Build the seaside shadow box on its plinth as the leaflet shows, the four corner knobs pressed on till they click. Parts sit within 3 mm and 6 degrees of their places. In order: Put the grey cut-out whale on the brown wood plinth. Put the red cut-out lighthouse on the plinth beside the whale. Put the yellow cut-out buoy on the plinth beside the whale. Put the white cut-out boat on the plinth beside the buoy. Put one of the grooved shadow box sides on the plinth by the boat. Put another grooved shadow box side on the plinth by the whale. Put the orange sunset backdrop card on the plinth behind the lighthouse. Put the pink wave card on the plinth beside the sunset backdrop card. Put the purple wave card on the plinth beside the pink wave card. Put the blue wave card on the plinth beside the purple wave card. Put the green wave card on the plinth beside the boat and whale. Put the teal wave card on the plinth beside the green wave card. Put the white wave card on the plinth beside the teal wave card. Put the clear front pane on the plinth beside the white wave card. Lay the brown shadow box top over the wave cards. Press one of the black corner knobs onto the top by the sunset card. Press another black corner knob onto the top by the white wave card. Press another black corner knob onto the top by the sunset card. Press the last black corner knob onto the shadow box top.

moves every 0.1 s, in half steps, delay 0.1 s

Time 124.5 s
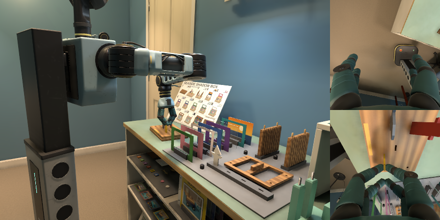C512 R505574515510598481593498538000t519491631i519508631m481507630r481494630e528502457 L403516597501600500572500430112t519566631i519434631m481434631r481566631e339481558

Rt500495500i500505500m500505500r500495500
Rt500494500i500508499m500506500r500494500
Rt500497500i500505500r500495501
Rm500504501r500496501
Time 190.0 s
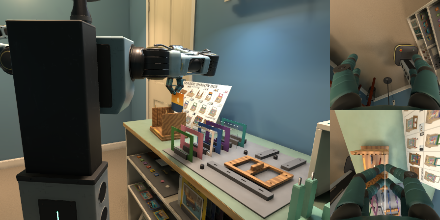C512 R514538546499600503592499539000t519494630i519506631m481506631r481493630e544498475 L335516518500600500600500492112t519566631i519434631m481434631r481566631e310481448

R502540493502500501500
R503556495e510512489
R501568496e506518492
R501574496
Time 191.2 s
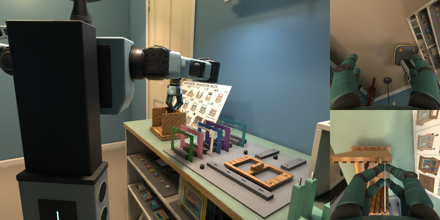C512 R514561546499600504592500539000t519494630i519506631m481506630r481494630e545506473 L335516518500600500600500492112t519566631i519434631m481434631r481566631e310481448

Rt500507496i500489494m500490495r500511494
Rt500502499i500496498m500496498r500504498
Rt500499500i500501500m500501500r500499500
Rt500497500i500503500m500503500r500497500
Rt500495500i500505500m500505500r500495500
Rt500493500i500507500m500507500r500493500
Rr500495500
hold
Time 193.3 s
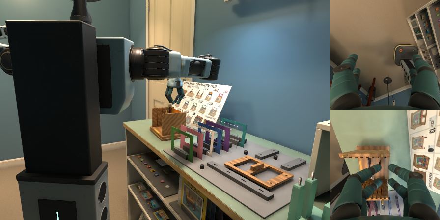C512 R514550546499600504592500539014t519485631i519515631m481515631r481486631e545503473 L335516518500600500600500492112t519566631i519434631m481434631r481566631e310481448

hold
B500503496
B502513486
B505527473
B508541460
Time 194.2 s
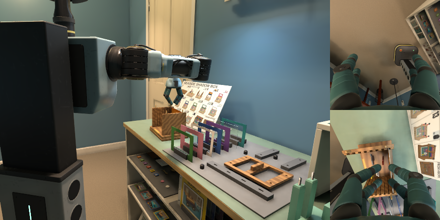C512 R512550539500600504597499525014t519485631i519515631m481515631r481486631e532503463 L330517538501600500598499478112t519566631i519434631m481434631r481566631e296481472

B508541459
B506527472
B503513487
hold
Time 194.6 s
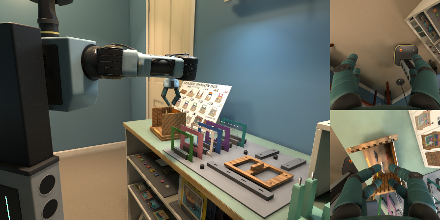C512 R509550534500600504599499513014t519485631i519515631m481515631r481486631e520503455 L328517555501600500594499466112t519566631i519434631m481434631r481566631e287481493

hold
hold
hold
hold
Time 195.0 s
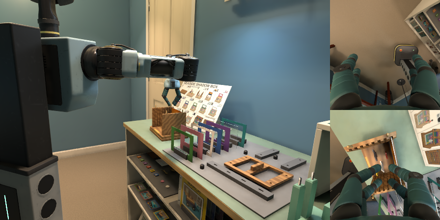C512 R510550533500600505599500513014t519485631i519515631m481515631r481486631e520503455 L329516555500600500594500466112t519566631i519434631m481434631r481566631e286481494

hold
hold
hold
hold
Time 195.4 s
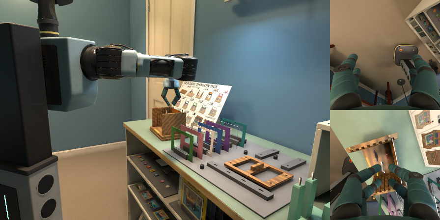C512 R509550533500600504599500513014t519485631i519515631m481515631r481486631e520502455 L329516555500600500594500466112t519566631i519434631m481434631r481566631e286481494

hold
hold
R501500496
R501500489500498500500
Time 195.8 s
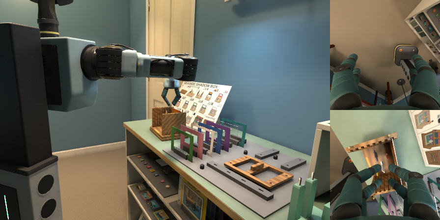C512 R509550533500600504599500513014t519485631i519515631m481515631r481486631e520503455 L329516555500600500594500466112t519566631i519434631m481434631r481566631e286481494

R506502474500496500500
R510502456500492500500
R518506432498486500500
R525508409498482499500
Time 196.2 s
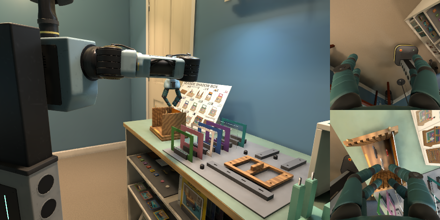C512 R511551527500600504599499517014t519485631i519515631m481515631r481486631e522503449 L329516555501600500594500466112t519566631i519434631m481434631r481566631e286481494

R528512390496478499500
R532514379496476499500
R532516372496476501500
R534518370496474501500
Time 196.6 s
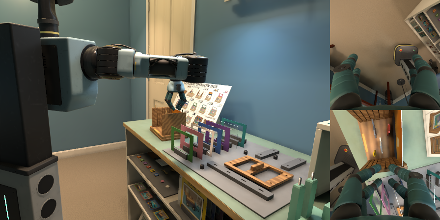C512 R516553508501600503595498530014t519485631i519515631m481515631r481486631e526502430 L329516555501600500594499466112t519566631i519434631m481434631r481566631e286481494

R534518370496474501500
R534518372494474501500
R532518379494476501500
R528516388494478501500
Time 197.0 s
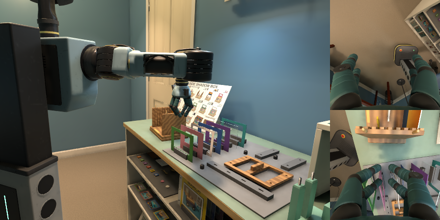C512 R522556487500600502590499544014t519485631i519515631m481515631r481486631e524499409 L329516555501600500594500466112t519566631i519434631m481434631r481566631e287481494

R522514408496482501500
R516510430498486500500
R510508456498492500500
R506504476
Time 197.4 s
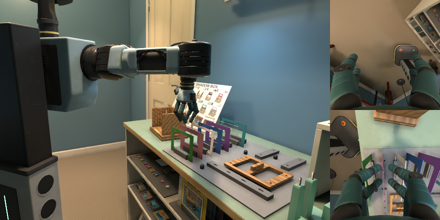C512 R525558474500600501585500552014t519485631i519515631m481515631r481486631e521496399 L329516555500600500594500466112t519566631i519434631m481434631r481566631e287481494

hold
R500500494
hold
hold
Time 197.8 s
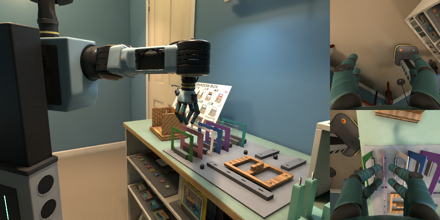C512 R525559472500600500585500553014t519485631i519515631m481515631r481486631e520495396 L329516555500600500594500466112t519566631i519434631m481434631r481566631e287481494

R500498498
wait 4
R498500500
hold
hold
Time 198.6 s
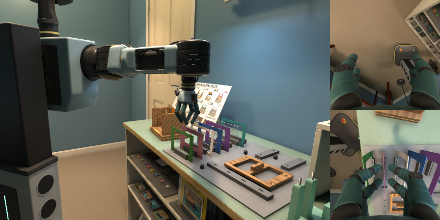C512 R525559472500600500585500553014t519485631i519515631m481515631r481486631e520495397 L329516555500600500594500466112t519566631i519434631m481434631r481566631e287481494

hold
hold
R497504497
R497512497
R495524497
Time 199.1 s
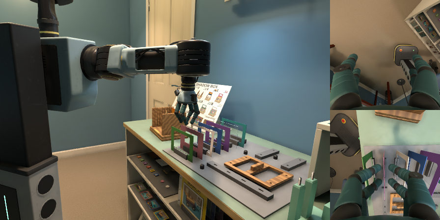C512 R525559472500600500585500553014t519485631i519515631m481515631r481486631e520495397 L329516555500600500594500466112t519566631i519434631m481434631r481566631e287481494

R495530497500498500500
R495528497
R497520497
R500510498
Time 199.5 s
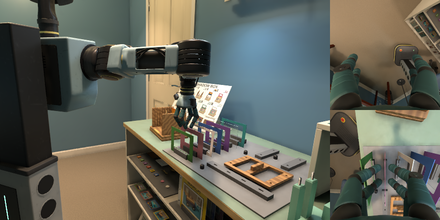C512 R524564472500600500585500553014t519485631i519515631m481515631r481486631e520495397 L329516555500600500594500466112t519566631i519434631m481434631r481566631e287481494

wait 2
R500500498
hold
Rt500504500i500495500m500495500r500504500
hold
Rt500504500i500495500
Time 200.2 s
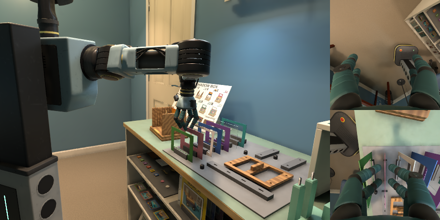C512 R525565472500600500585500553013t519486631i519514631m481514631r481486631e520496397 L329516555500600500594500466112t519566631i519434631m481434631r481566631e287481494

Rt500504500i500495500m500495500r500504500
Rt500504500i500495500m500495500
Rt500504500i500495500m500495500r500504500
Rt500504500i500496500m500496500r500504500
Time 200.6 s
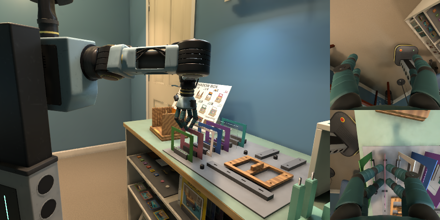C512 R525565472500600500585500553001t519491631i519508631m481508631r481491631e520496397 L329516555500600500594500466112t519566631i519434631m481434631r481566631e287481494

Rt500501500i500499499m500499499r500500501
Rt500503498i500494497m500494497r500505498
Rt500506496i500489494m500489494r500509495
Rt500508496i500486493m500487493r500512493
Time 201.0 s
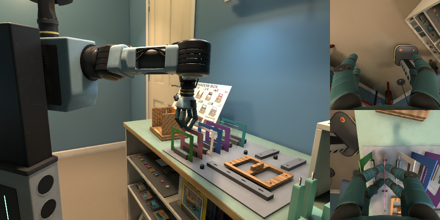C512 R525565472500600500585500553000t519493630i519506631m481506631r481492631e520496397 L329516555500600500594500466112t519566631i519434631m481434631r481566631e287481494

Rt500507497i500487494m500488494r500511494
hold
R500494498i500488495
R500488498m500489495e502510500
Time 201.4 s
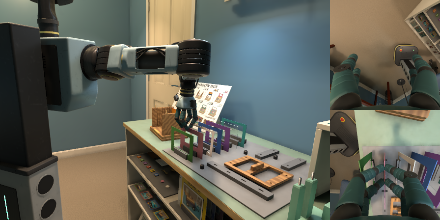C512 R525565472500600500585500553000t519493630i519506631m481506630r481493630e520496397 L329516555500600500594500466112t519566631i519434631m481434631r481566631e287481494

R498470500e499510496
R497450503e499504502
R493426512500502498500
R487408524
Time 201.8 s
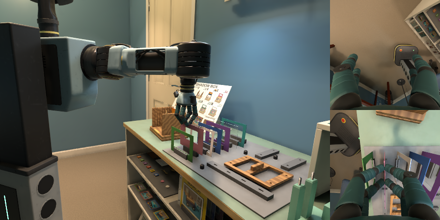C512 R524559473500600500585500553000t519493630i519505631m481506630r481493630e520497397 L329516555500600500594500466112t519566631i519434631m481434631r481566631e287481494

R479400547500504500500
R471400567500504500500
R464408587500506500500
R461416600500508500500
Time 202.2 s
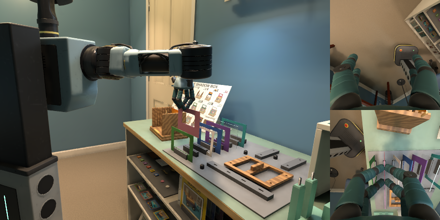C512 R520541483500600500586500551000t519493630i519505631m481506630r481493630e524497408 L329516555500600500594500466112t519566631i519434631m481434631r481566631e287481494

R461424611500508500500
R463432618500508500500e507498645
R467448624500508498500e493490646
R471462631501508498500
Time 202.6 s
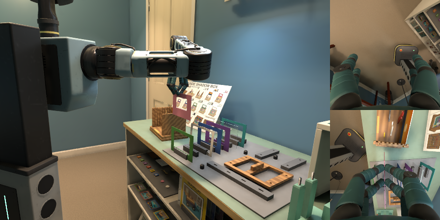C512 R514529503500600499588501547000t519493630i519505631m481506630r481493630e526498431 L329516555500600500594500466112t519566631i519434631m481434631r481566631e286481494

R476476636501508498500
R481484639502510500500e458480636
R488494635501510498500e448472624
R494500625503508497500e443472611
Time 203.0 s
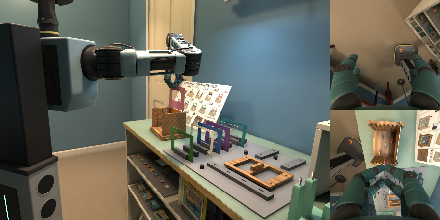C512 R511526526500600498591501542000t519493630i519505631m481506630r481493630e520494455 L329516555500600500594500466112t519566631i519434631m481434631r481566631e286481494

R498506601503506497500
R502508576
R503508547503504497500
R504506524
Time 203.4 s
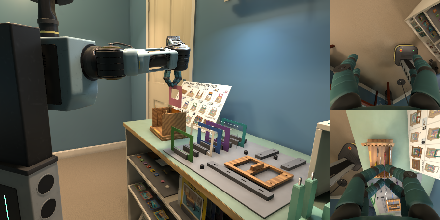C512 R511527541500600498592501540000t519493630i519505631m481506630r481493630e512492468 L329516555500600500594500466112t519566631i519434631m481434631r481566631e286481494

hold
R500500502
hold
hold
hold
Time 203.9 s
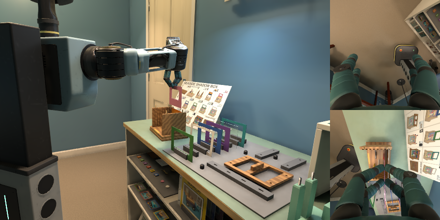C512 R511527543501600499592499539000t519493630i519505631m481506630r481493630e511492469 L329516555500600500594500466112t519566631i519434631m481434631r481566631e286481494

hold
hold
hold
hold
R501500496
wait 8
R500504500
R499508504498500499500
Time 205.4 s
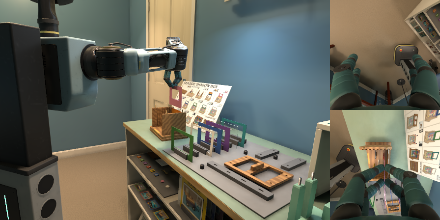C512 R511527543501600499592499539000t519493630i519505631m481506630r481493630e511492469 L329516555500600500594500466112t519566631i519434631m481434631r481566631e286481494

R498516509497500497500
R497522511495502495500
R496524509
R496520507
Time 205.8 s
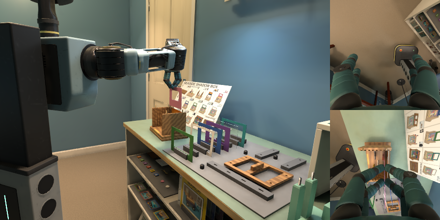C512 R511530544503600497592498538000t519493630i519505631m481506630r481493630e509493472 L329516555500600500594500466112t519566631i519434631m481434631r481566631e286481494

R497516505
R497514505
R498514500i500488494m500490496
R501514498502500501500
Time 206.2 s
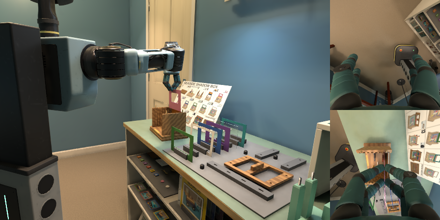C512 R510533546503600496592498538000t519493630i519505631m481506630r481493630e508494472 L329516555500600500594500466112t519566631i519434631m481434631r481566631e286481494

R502512491504500501500
R503510489507500502500
R503508489507500502500
R504506491
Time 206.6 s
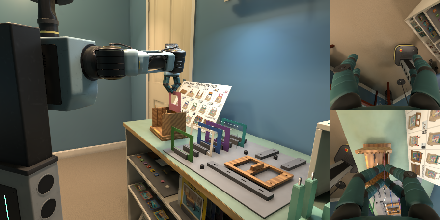C512 R510536545503600499592498538000t519493630i519505631m481506631r481493630e510495470 L329516555501600500594500466112t519566631i519434631m481434631r481566631e286481494

R502502493
hold
hold
hold
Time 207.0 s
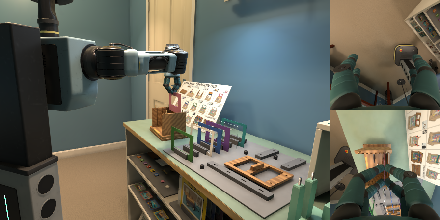C512 R511536545502600500592498538000t519493630i519505631m481506631r481493630e511496469 L329516555500600500594500466112t519566631i519434631m481434631r481566631e286481494

R501506496
R501514496502500501500
R500532494
R500548494
R502568493
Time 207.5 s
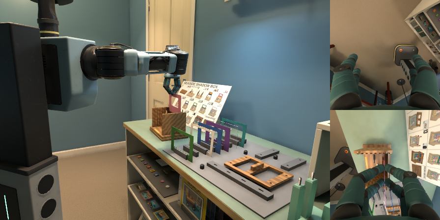C512 R511538544502600501593498538000t519493630i519505631m481506631r481493630e512497468 L329516555501600500594500466112t519566631i519434631m481434631r481566631e286481494

R503578495502500501500e506528492
R501576496
R499564496
R499544496
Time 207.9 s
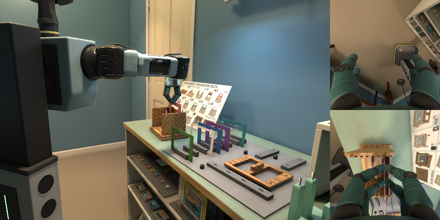C512 R511552544501600502592498538000t519493630i519505631m481506631r481493630e513503466 L329516555500600500594500466112t519566631i519434631m481434631r481566631e286481494

R500526498500500500500
R500512498
hold
hold
